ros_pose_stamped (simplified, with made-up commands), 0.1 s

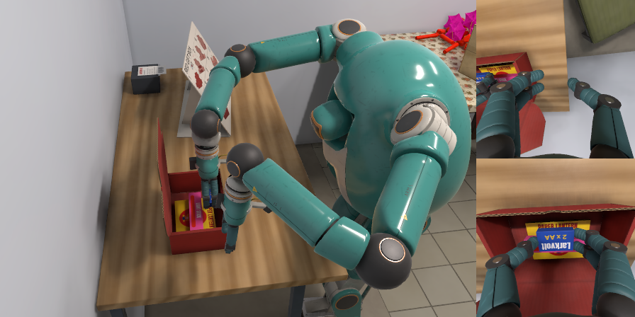R 487 53 89, 1 0 -100, -1 100 0, 51, tips 0 -34 145, 12 34 146, -12 34 146. L 458 275 160, 13 -8 -99, 18 98 -5, 36, tips 0 27 145, 12 -26 146, -12 -26 146. Base. Camera 528 935 915, -11 -78 -62, -99 14 0
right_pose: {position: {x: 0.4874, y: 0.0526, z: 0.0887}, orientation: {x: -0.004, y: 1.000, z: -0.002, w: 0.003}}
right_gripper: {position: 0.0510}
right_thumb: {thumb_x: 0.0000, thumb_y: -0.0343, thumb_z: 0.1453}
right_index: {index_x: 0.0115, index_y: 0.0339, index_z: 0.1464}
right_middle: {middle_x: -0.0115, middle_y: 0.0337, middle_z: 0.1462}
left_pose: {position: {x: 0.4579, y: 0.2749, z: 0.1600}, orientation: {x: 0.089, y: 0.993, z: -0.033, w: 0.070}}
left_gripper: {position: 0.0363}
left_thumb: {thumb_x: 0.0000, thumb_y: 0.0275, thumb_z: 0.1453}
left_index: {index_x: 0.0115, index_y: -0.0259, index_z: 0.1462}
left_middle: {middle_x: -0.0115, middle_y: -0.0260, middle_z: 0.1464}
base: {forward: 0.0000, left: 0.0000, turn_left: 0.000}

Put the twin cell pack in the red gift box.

right_pose: {position: {x: 0.4853, y: 0.0519, z: 0.0627}, orientation: {x: -0.004, y: 1.000, z: -0.002, w: 0.003}}
right_gripper: {position: 0.0360}
right_thumb: {thumb_x: 0.0000, thumb_y: -0.0204, thumb_z: 0.1423}
right_index: {index_x: 0.0115, index_y: 0.0234, index_z: 0.1445}
right_middle: {middle_x: -0.0115, middle_y: 0.0222, middle_z: 0.1443}
left_pose: {position: {x: 0.4576, y: 0.2747, z: 0.1600}, orientation: {x: 0.089, y: 0.993, z: -0.033, w: 0.070}}
left_gripper: {position: 0.0366}
left_thumb: {thumb_x: 0.0000, thumb_y: 0.0274, thumb_z: 0.1453}
left_index: {index_x: 0.0115, index_y: -0.0263, index_z: 0.1463}
left_middle: {middle_x: -0.0115, middle_y: -0.0264, middle_z: 0.1465}
base: {forward: 0.0000, left: -0.0001, turn_left: 0.000}
